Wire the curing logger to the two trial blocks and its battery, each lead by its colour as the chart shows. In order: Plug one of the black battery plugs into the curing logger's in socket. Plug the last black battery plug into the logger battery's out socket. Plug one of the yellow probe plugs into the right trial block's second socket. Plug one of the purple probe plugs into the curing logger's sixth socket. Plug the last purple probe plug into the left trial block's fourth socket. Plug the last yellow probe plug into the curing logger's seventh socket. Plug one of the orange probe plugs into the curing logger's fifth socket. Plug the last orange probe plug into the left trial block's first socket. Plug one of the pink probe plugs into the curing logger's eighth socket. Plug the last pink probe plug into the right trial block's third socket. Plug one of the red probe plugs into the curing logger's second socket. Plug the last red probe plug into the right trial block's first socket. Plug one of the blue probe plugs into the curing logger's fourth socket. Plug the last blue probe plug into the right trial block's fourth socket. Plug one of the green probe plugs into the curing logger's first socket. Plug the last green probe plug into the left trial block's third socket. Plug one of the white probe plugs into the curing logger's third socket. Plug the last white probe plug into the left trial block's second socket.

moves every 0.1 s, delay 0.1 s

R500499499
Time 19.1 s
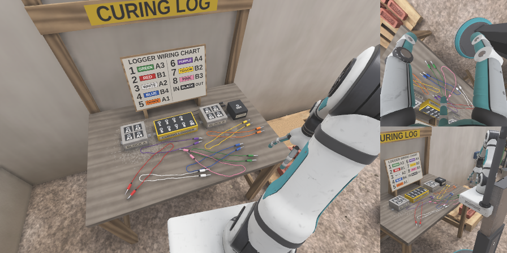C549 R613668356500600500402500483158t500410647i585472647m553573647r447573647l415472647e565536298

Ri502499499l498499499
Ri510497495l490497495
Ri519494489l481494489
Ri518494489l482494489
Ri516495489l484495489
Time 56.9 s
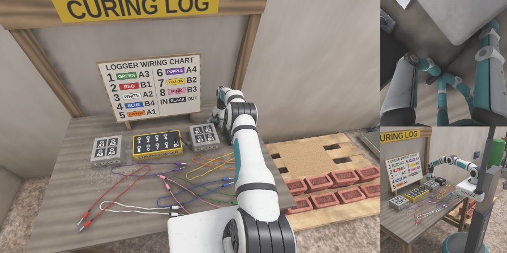C549 R549722448500600499493501600007t500477629i603466637m506500632r495501633l398466637e545612358

Rt500503500
Rm491496496r508495495l506502504
Rm491497495
Rt500503499l506502504
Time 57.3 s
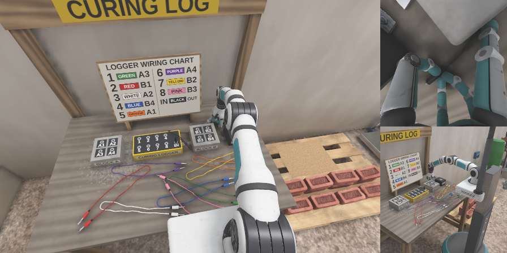C549 R549722448500600499493501600007t500477630i603466637m506499634r495500634l399467638e545612358

Rt500504499m491497495r509495494l506502504
R501503499
R502498501t500504498l506502504
R504494504501499500500m491497494r509495493l506503504
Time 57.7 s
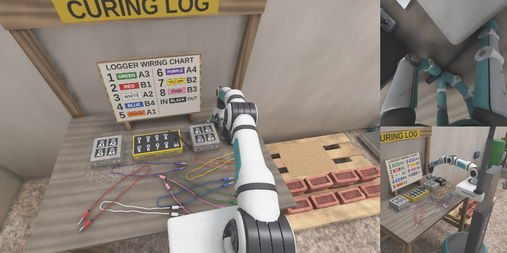C549 R549722448500600499493501600007t500477631i603466638m505498634r495500635l400467639e545612358

R511492506501498500500t500505498l506503504
R518493506500497501500l507503504
R522496505500497501500t500505497
R521500504501498500500m491496494
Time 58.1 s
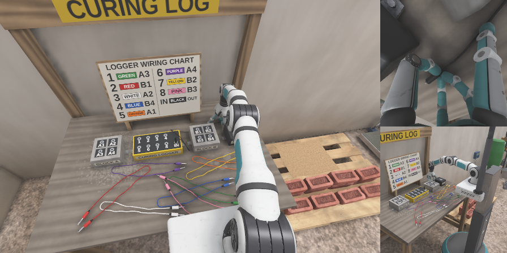C549 R554719451500600500489500599006t500478632i600467640m505498634r494500635l408470644e547614358

R514505502501498500500l502501501
R507508501m491497494r508494492l501500500
R503506499t500504498i503499498m495504497r505499494l496499498
R502506498t500503500i507498494m502513499r498508497l490498494
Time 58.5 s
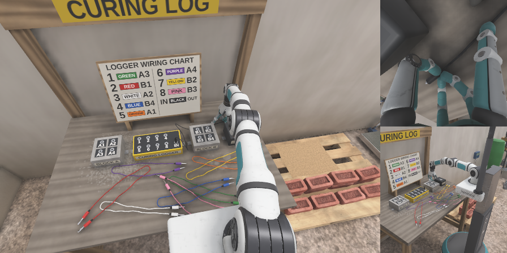C549 R559720453500600500487500599007t500478631i601467639m505496633r495500635l410469644e550620358

Rt500501501m507518501r492516501l485496491
Ri507498494m509517502r493514500
R500503498500500500500t500500501i508497493m505511501r496509499l490497493
Ri508496493l490497491
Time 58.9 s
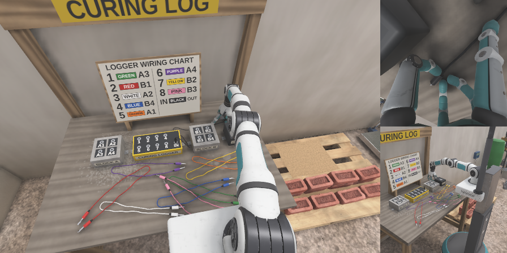C549 R560722452499600500487500599022t500479632i604467637m511513633r488515634l395466636e550622357

Ri508496492r500501499l493498494
R499499498i509496491
R500497499i509497490
R500493499i507498492
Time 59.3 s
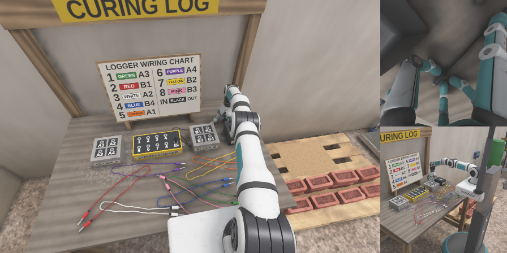C549 R559722452500600500487500599025t500480633i612463630m512516633r488517633l387463629e550623357

R500485499i501500499
R500475499
R500464498
R500458498500502500500i501500499
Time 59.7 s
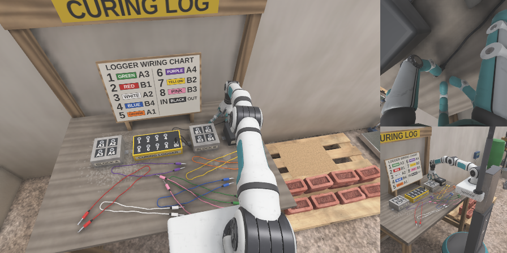C549 R559714452500600500487500599025t500480633i613463629m512516633r488517633l387463629e550616357

R500462498500514500500i501500499
R500473498500528500500
R501483499500538500500
R501489499500544500500
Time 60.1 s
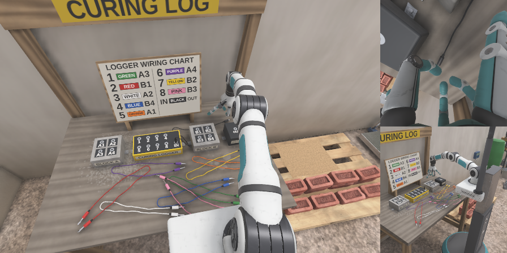C549 R559701452500600500509500600025t500480633i612463630m512516633r488517633l387463629e550603357

R500492499500546500500
R500493499500547500500
R500493498500547500500
R500493498500547501500
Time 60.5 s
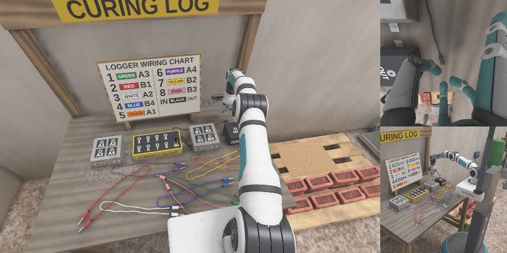C549 R560697452501600500576500565025t500480633i612464630m512516633r488517633l387463629e550601356

R500494498500547501500
R500495498500546500500
R499494498500546500500
R499494498500547500500
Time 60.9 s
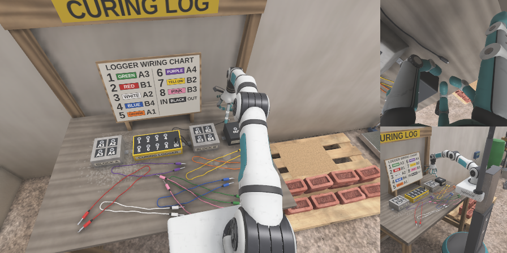C549 R559695452500600500600500501025t500480633i612464630m512516633r488517633l387463629e550600356

R499496498500547500500
R498499497500547500500
R498502497500547500500
R499505498500546500500
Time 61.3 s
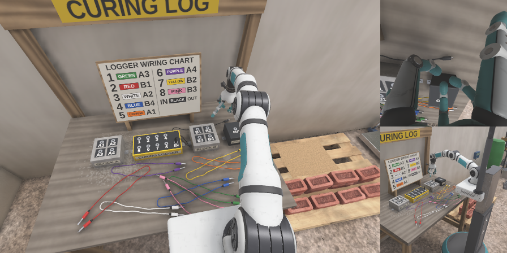C549 R559694452500600500576500435025t500480633i612464630m512516633r488517633l387463629e550598356

R499507498500545500500
R499507498500542499500
R499504498500527499500
R499501498500511500500
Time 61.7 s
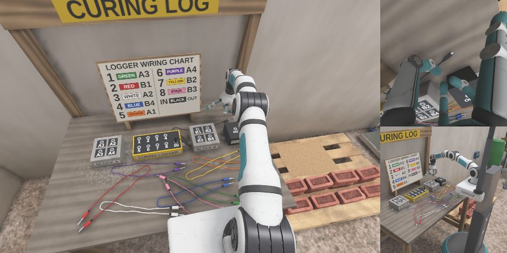C549 R558697451500600500528500404025t500480633i612464630m512516633r488517633l387463629e549599356

hold
hold
R498516496501496500500t500499500m501501500
R496534493501492500500
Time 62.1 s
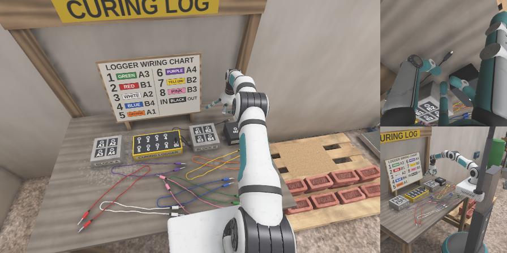C549 R558698451500600500519500402025t500480633i612464630m512516633r488517633l387463629e549599356

R495541492500491500500
R496538493500491500500
R497532494500494500500
R499524496
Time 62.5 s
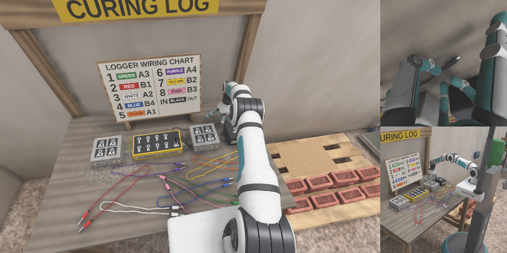C549 R556714449500600500530500405026t500479633i612464630m513517633r488517633l387463629e549606357

R500515498
R500509498
R500504499
R500503499
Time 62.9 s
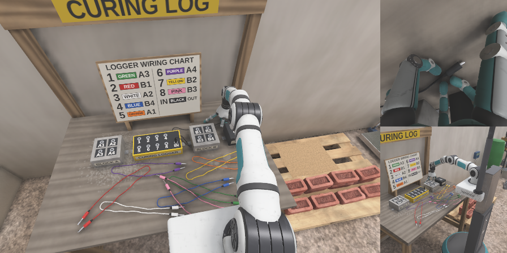C549 R556722448500600500532500405026t500479633i612464630m513517633r488517633l387463629e549612358

hold
hold
Rt500502500i501500499m499499500r501498500
Rt500505500m497496500r503496500
Rr503496500
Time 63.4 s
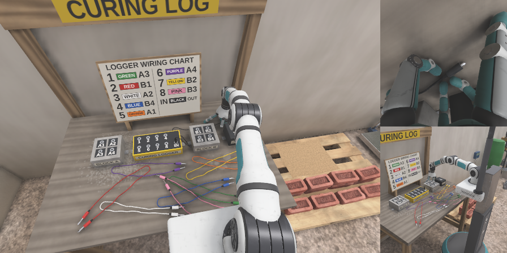C549 R556723448500600500532500405024t500480632i611464631m512517633r489516633l387463629e549613358

Rt500505500m497496500r503496500
Rt500505500m497496500r503496500
Rt500505500m497496500r503496500
Rt500505500m497496500r503496500
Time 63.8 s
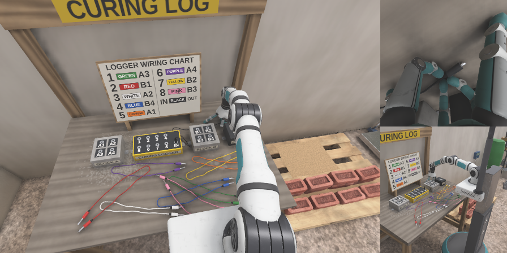C549 R556723448500600500532500405011t500487632i611464631m509512632r492511632l387463629e549613358

Rt500505500m497496500r503496500
Rt500505500m497496500r503496500
Rt500499500m500500499r504495501
Rm500500499r505494501
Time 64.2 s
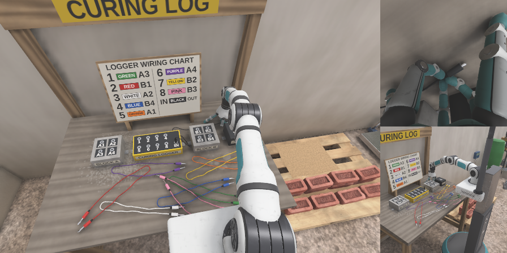C549 R556722448500600500532500405005t500491634i611464631m507509634r494508634l387463629e549613358

Rr505494500
Rr505495499
Rt500503498m498499499r502499499
Rt500506496i500500499m497497497r503498497l503501503
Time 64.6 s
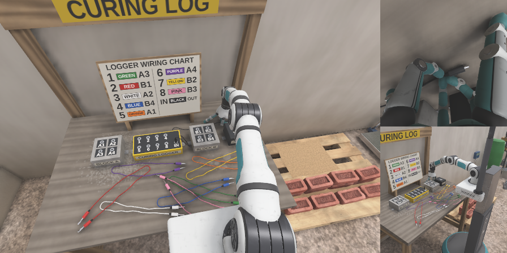C549 R556722448500600500532500405004t500487634i611464631m508509633r496503634l387463629e549613358

Rt500508494i497501502m495495496r504496495l506502505
Rt500508494i494502505m495495495r505495495l506502505
Ri495502504l506502505
Ri495501504l506502505
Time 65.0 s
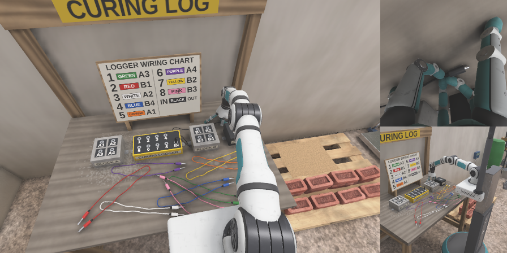C549 R556722448500600500532500405002t500489633i606466635m507508632r496503633l392465634e549613358

Ri495501504l506502505
Ri495501504l506502505
R500499498l506502505
R500488498
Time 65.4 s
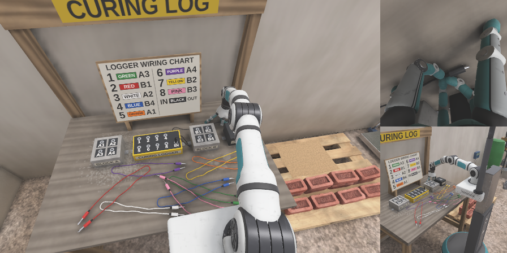C549 R556722448500600500532500405002t500489633i605466636m507508632r496503633l394465635e548612358

R500474498
R500458499t500506495i497501502m496496496r504496496l503501502
R500447498500499500500t500504497m497498498r503498498
R501440497500494500500i501500500m498498498l500500499
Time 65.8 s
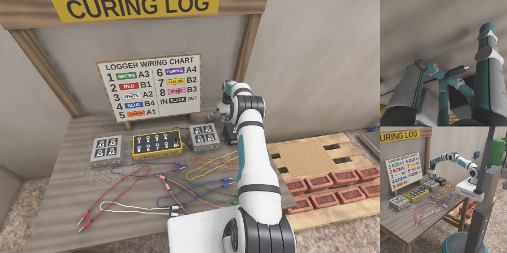C549 R556709448500600500532500405002t500489633i600467640m507508632r496503633l400468640e548604357

R501440493500488500500i500500499l500500499
R503450482499483500500i501500499l501500501
R505463469499480500500t500504497i502500499l505502503
R508478456496476500500l504501502
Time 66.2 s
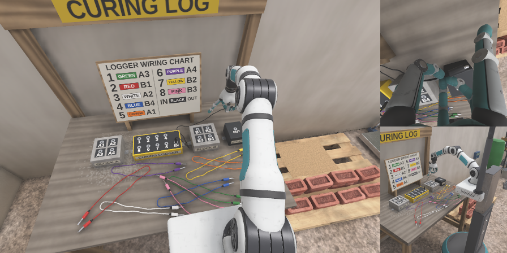C549 R556686443500600500550500414002t500489633i597468642m507509632r496503633l400467640e548584351

R509490447493472500500t500505496i504499497r504497497l501500500
R509497444489469500500i502499499m497497497l502501501
R510498443486467500500t500506495r504496496l504502502
R510499444484467501500t500507495i501499499m496496496r505495496l505502503
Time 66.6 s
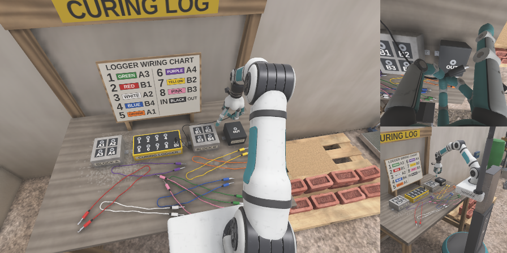C549 R559682423502600492578493438002t500489633i599468641m507509632r496503633l404469642e549566342

R509500444482468502500t500507494m496495496r505495495l504501502
R509500443481469504500i498500501l503501501
R509500442480470506500t500507494i498501502
R510505442481473507500i497501502
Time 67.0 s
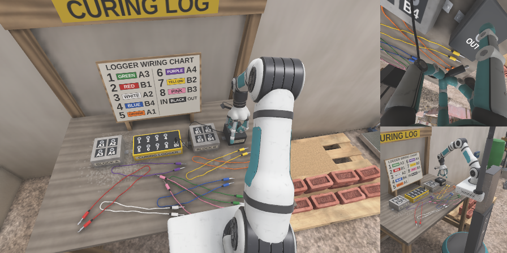C549 R564682395508594467599488491001t500489633i599467640m507508632r496503633l410471645e549560337

R508513450483477507500
R503523481487484505500i499500500
R498530514492490503500
R496530524496495502500t500506495i499501501m496496496r504496496l501500501
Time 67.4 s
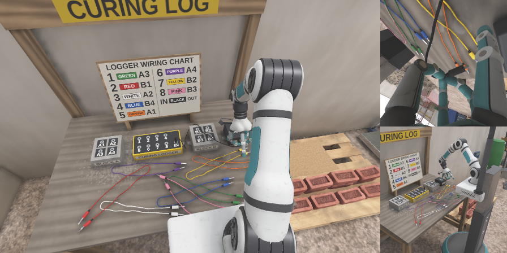C549 R566689381513586450597498522001t500490633i596468642m507508632r496503633l411471645e550561339

R497525518t500506496i496501502m497497497r504496497
R498520510500500500500t500505496i497501502r504497497
R499516506t500504497i499500500m497498498r503498498
R499507507503500500500l498499499
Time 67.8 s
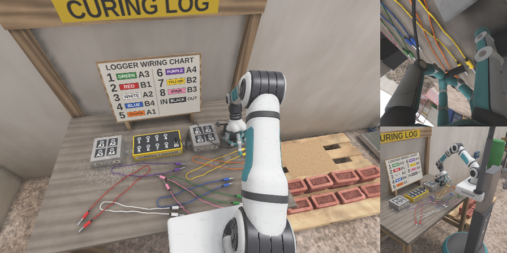C549 R564700388513584448597500525002t500489633i594469643m507508632r496503633l411471645e549575347

R498497509506500501500m498498498l496499498
R498492508509500502500r503498498l495498497
R500490507513500504500
R501489508516500504500l497499498
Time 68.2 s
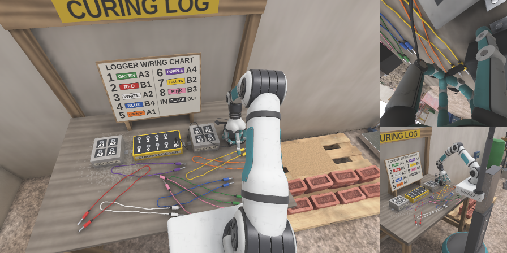C549 R564699392511589457597500525002t500489633i595469643m507508632r496503634l407470643e549574346

R500490508516500504500
R498492508516500505500
R499494508516500504500
R499495507513500503500l499500500
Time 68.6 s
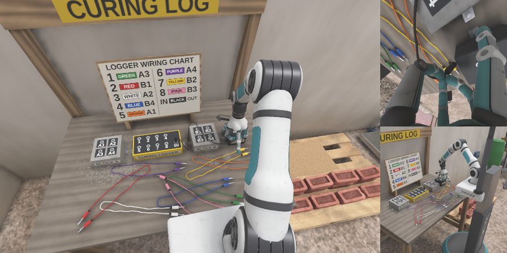C549 R563696397505598480597500525002t500489633i595469642m507509632r496503634l405469642e550563339

R499495506510500503500
R500488502506499502500
R502480499502496500500l501500500
R505477503501483499500
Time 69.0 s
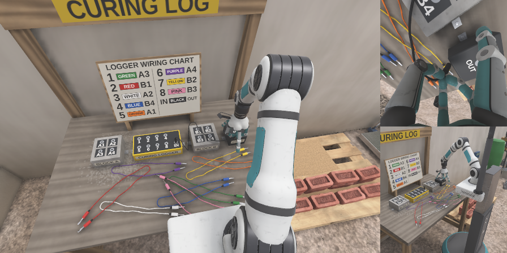C549 R563692399503600492596500526002t500489633i595469642m508509632r496503634l404469642e551557334

R507482508501470498500
R508489513501464497500m497498498
R507495515500463496500i498501501m497497497r504497497l501501501
R507498515499463495500t500505496m496497497r504496496l503501502
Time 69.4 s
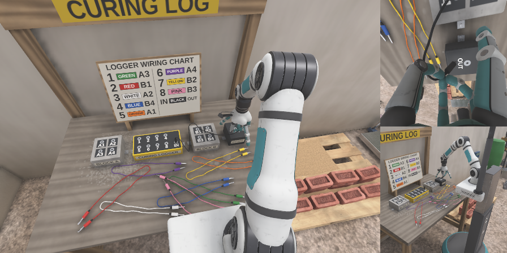C549 R566685404509600496576496565002t500490633i595469643m507509632r496503634l405469642e550554331

R507499514499463495500t500506496i497501501m496496497r505496496l504501502
R507499514498463495500t500507495i497501502m496496496r505495495l504501502
R507499514498463494500i497501501m495495496
R507500516497464493500t500507494r506494495
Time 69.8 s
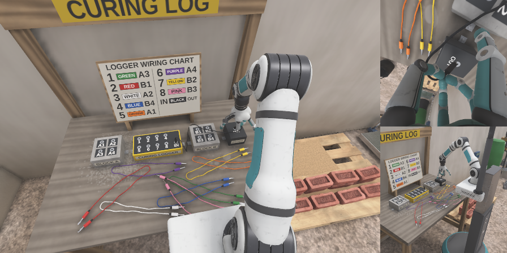C549 R569685411517598501529494596001t500490633i592470644m507508632r496503634l409470644e549556333

R508500517496465493500i498501501
R508503518496472495500
R508506517498481497500
R506505510499490498500t500506495m496497496r505495496l501501501
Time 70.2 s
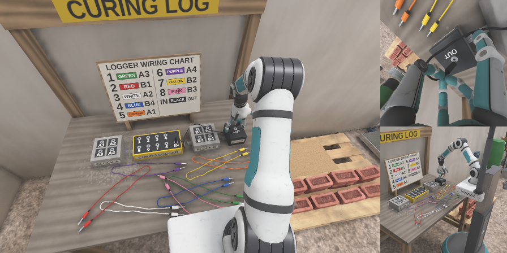C549 R572686418524597505486499599001t500490633i589471645m507508633r496503634l410471645e549560337

R503502503t500505496m496497497r505496497
Rt500504497m497498498r504497498
Ri502499499l498499499
Ri504499498l496499498
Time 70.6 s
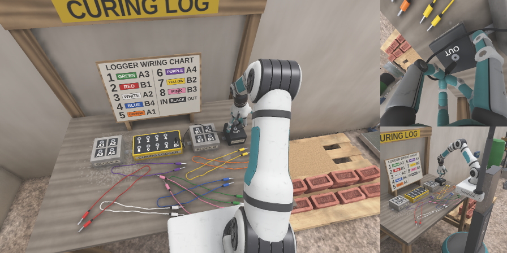C549 R574688421525597506477500597001t500490633i589471645m507508633r496502634l411471645e549562339

Ri505498497l496498497
Rl497499498
R501502499
R502510497i501500500
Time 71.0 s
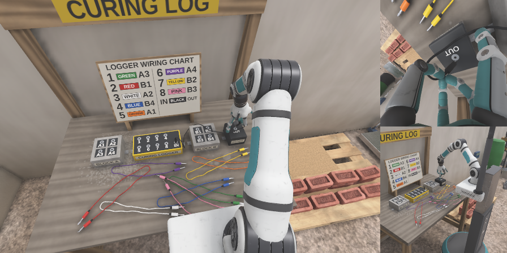C549 R574688421525597506477500597001t500490634i593470643m507508633r496502635l407470643e549562339

R502514497t500505496l500500501
R502511499i499500501l501500501
R502506501i498501501r504497497l503501501
R501504501m496497497l502501501
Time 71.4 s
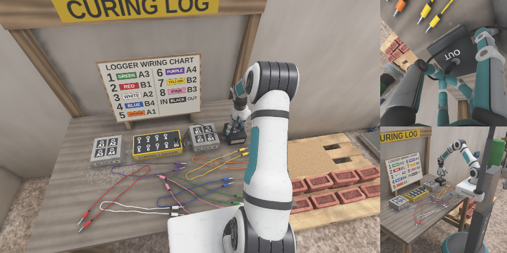C549 R574693420525597506477500597001t500490634i593470644m507508633r496502635l407470643e550565340

R498502500500499502500t500504497m497498498r504497498l502501501
R494499500498500508500t500505496m497498497l499500500
R490498500497500512500t500506496i499500500m496497497r505496497l501500500
R488499501496500515500t500506495m496497496r505496496
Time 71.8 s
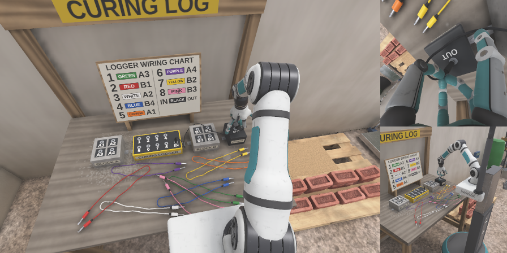C549 R573693421518598504477500597001t500490634i591471644m507508633r496502635l408470644e551565341

R488499501497500514500t500507495i499500501m495496496r506495496l502500501
R491500500498500510500t500508494i499500501m495496495r506495495
R495501499498500506500m495495495r506494495
hold
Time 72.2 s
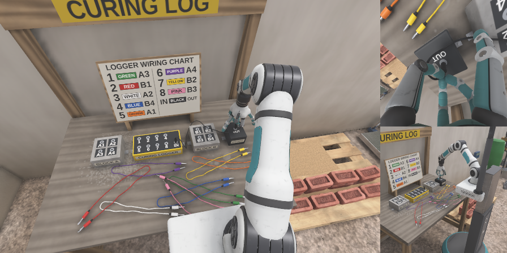C549 R568692422503600501477500597001t500490634i591471645m507508633r496502635l410470645e553567342

hold
hold
hold
hold
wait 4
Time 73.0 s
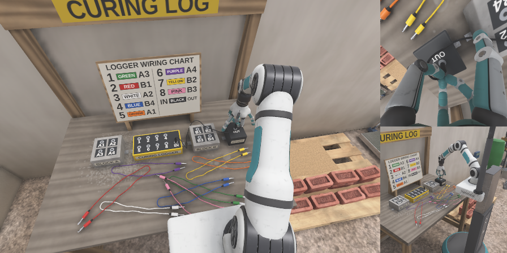C549 R568692422500600500477500597001t500490634i590471645m507507633r496502635l410471645e554568342

hold
hold
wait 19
R501502496
R501503494
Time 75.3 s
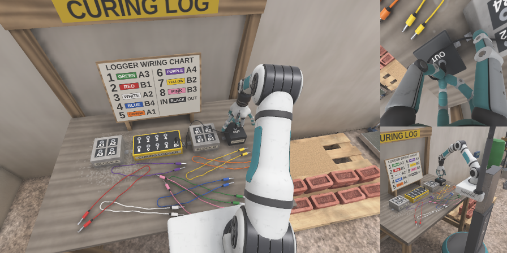C549 R568692422500600500477500597001t500490634i590471645m507507633r496502635l410471645e554568342

R501505495
R500507497
R500508497
R499509497
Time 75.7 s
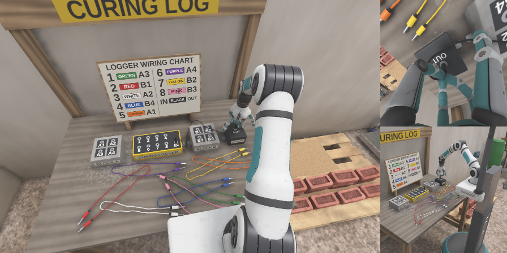C549 R569693421500600500477500597001t500490633i590471645m507507633r496502635l410471645e554567342

R499510497
R499510497
R499511496
R499512496
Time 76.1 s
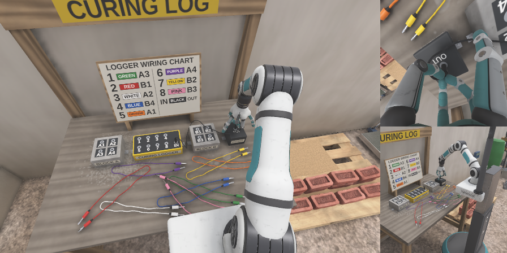C549 R569694422500600500477500597001t500490633i590471645m507508633r496503635l410471645e554568343

hold
hold
hold
R497504496
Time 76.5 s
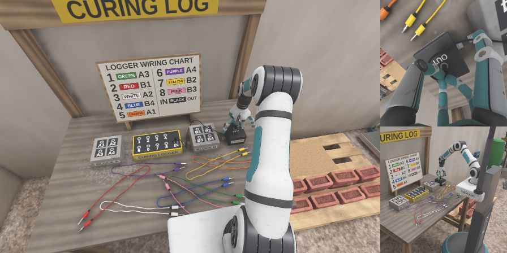C549 R569695422500600500477500597002t500490633i590471645m507508633r496503635l410471645e554569343

R497501496t500504496i506498497m498498496r504498496l494499497
R498499497t500497499i513496492m501504499r498506498l487496492
R498496497t500492500i519494487m504507500r494511498l479493485
R499483498t500490501i516495488m504507500r493512499l483494487
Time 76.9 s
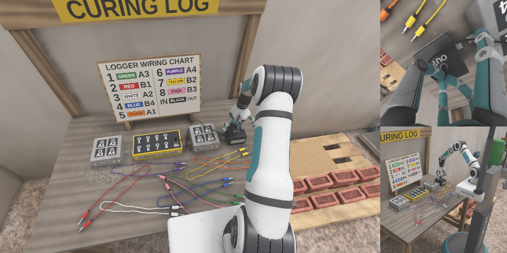C549 R568695421500600500477500597002t500490632i593470644m507508633r495504634l408470644e554568342

R500468498t500498502i512496490m500500501r498504500l488496491
R500455497t500499500m501501500r499502500
R496450495t500497500i503499497m502503500r498503500
R482463483500499500500t500493500m505507500r495506500
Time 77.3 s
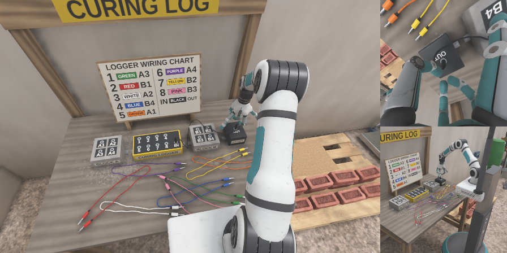C549 R568683420500600500477500597017t500483633i612464630m509513633r490513633l387463629e553561337

R467484469500497500500t500490500m506509500r494508500
R459501461500497500500m505507500
R458510459500497500500r497504500
R458515459499496500500
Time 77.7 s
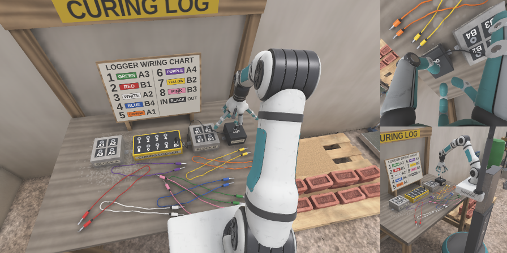C549 R556674409500600501474500597036t500473633i613464629m515521632r485521632l387463629e547550327

R458515459499496501500t500503500m499498500r501499500
R458515459500496501500t500506500m497496500r503496500
R458514459500496501500
R458514459500496500500t500504500m497496500r503496500
